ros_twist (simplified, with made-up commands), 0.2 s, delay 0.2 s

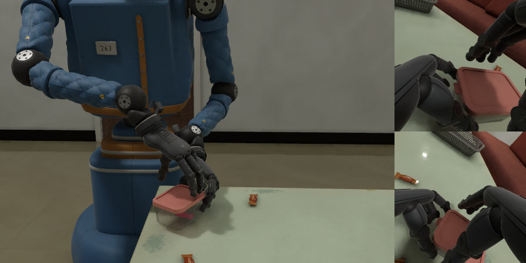R 497 203 99, -9 7 -99, 48 88 2, 96, tips 16 -10 123, 29 102 125, 6 104 124, -18 104 121. L 486 225 35, 69 -40 -60, -44 -89 9, 47, tips 16 -2 125, 27 -87 124, 6 -45 63, -14 -43 57. Camera 1277 289 436, -96 -6 -27, -6 100 -1

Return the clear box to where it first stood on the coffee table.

right_twist: {linear: {x: -0.014, y: -0.195, z: 0.078}, angular: {x: 0.00, y: 0.00, z: 0.00}}
right_gripper: {position: 0.096}
right_thumb: {thumb_x: 0.000, thumb_y: 0.000, thumb_z: 0.000}
right_index: {index_x: 0.000, index_y: 0.000, index_z: 0.000}
right_middle: {middle_x: 0.000, middle_y: 0.000, middle_z: 0.000}
right_ring: {ring_x: 0.002, ring_y: 0.006, ring_z: 0.000}
left_twist: {linear: {x: 0.131, y: 0.181, z: 0.002}, angular: {x: -0.01, y: 0.01, z: 0.63}}
left_gripper: {position: 0.032}
left_thumb: {thumb_x: 0.000, thumb_y: 0.000, thumb_z: 0.000}
left_index: {index_x: 0.000, index_y: 0.000, index_z: 0.000}
left_middle: {middle_x: 0.000, middle_y: 0.000, middle_z: 0.000}
left_ring: {ring_x: 0.000, ring_y: 0.000, ring_z: 0.000}
